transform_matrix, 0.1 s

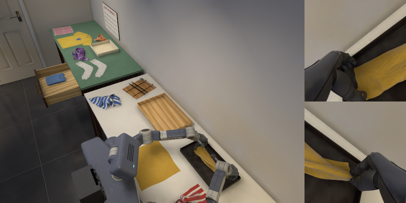R 702 -130 856, 0 0 -100, 100 1 0, 0, tips 14 40 125, 22 51 126, 4 50 126, -13 47 122, -27 49 109. L 709 148 837, 0 0 -100, -100 -1 0, 75, tips 15 -2 124, 21 -92 126, 4 -92 125, -13 -93 121, -28 -94 108. Base. Camera -98 -537 2159, 37 65 -66, 87 -49 0
right matrix: -0.010 1.000 -0.002 0.702 1.000 0.010 0.004 -0.130 0.004 -0.002 -1.000 0.856; gripper: 0.000; thumb: 0.014 0.040 0.125; index: 0.022 0.051 0.126; middle: 0.004 0.050 0.126; ring: -0.013 0.047 0.122; little: -0.027 0.049 0.109
left matrix: 0.011 -1.000 0.001 0.709 -1.000 -0.011 0.005 0.148 -0.005 -0.001 -1.000 0.837; gripper: 0.075; thumb: 0.015 -0.002 0.124; index: 0.021 -0.092 0.126; middle: 0.004 -0.092 0.125; ring: -0.013 -0.093 0.121; little: -0.028 -0.094 0.108
base: 0.000 0.000 0.000

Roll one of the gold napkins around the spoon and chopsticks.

right matrix: -0.010 1.000 -0.002 0.702 1.000 0.010 0.004 -0.130 0.004 -0.002 -1.000 0.857; thumb: 0.020 0.076 0.106; index: 0.019 0.029 0.115; middle: 0.005 0.040 0.120; ring: -0.013 0.048 0.122
left matrix: 0.011 -1.000 0.000 0.710 -1.000 -0.011 0.004 0.149 -0.004 0.000 -1.000 0.829; gripper: 0.076; thumb: 0.015 -0.001 0.124; index: 0.021 -0.091 0.126; little: -0.028 -0.094 0.107
